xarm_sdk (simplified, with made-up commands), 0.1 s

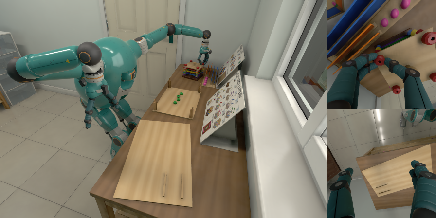R 365 -472 251, 0 0 -100, 0 100 0, 126, tips 0 -75 146, 12 74 147, -12 74 147. L 469 640 121, 1 0 -100, -57 -82 -1, 12, tips 0 14 145, 12 -17 147, -12 -15 146. Base. Camera 815 -870 666, -35 74 -57, 90 44 3
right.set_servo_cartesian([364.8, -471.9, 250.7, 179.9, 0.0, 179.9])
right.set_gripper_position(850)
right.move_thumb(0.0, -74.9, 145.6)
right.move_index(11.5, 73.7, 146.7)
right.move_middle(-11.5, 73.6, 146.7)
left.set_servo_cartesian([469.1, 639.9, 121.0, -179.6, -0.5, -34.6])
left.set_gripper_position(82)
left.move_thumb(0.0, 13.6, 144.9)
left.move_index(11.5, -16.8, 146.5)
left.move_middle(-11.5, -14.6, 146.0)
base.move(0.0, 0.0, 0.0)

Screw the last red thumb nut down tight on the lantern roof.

right.set_servo_cartesian([365.3, -471.0, 250.7, 180.0, 0.0, 179.9])
left.set_servo_cartesian([468.5, 640.7, 116.0, -179.6, -0.5, -49.1])
left.set_gripper_position(0)
left.move_thumb(0.0, 2.3, 139.9)
left.move_index(11.5, -5.7, 143.1)
left.move_middle(-11.5, -9.4, 143.9)
base.move(0.1, 0.0, 0.0)
